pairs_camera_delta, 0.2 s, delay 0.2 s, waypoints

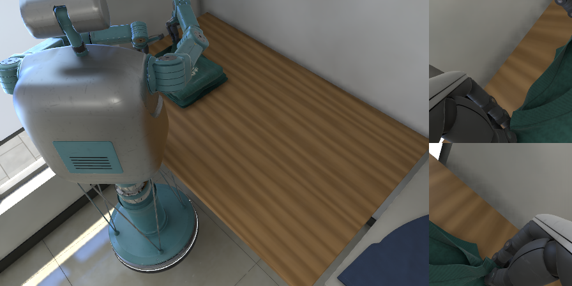R -185 -494 1631, 16 69 71, -61 -50 62, 0, tips 15 38 125, 22 50 126, 3 48 124. L -318 -382 1566, 11 67 73, 50 60 -62, 0, tips 14 -35 125, 21 -50 125, 3 -49 125. Base. Camera 1888, -6 -59 -80

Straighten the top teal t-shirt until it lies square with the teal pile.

R: position x=-2 y=-2 z=+2 rotation rx=-0.2 ry=+0.4 rz=-0.2 thumb thumb_x=+5 thumb_y=+36 thumb_z=-18 index index_x=-3 index_y=-24 index_z=-12 middle middle_x=+2 middle_y=-8 middle_z=-5 | L: position x=-3 y=-2 z=+0 rotation rx=+0.3 ry=-0.1 rz=+0.0 thumb thumb_x=+5 thumb_y=-35 thumb_z=-17 index index_x=-2 index_y=+22 index_z=-12 middle middle_x=+2 middle_y=+10 middle_z=-6 | base forward=+0 left=+0 turn_left=+0.0
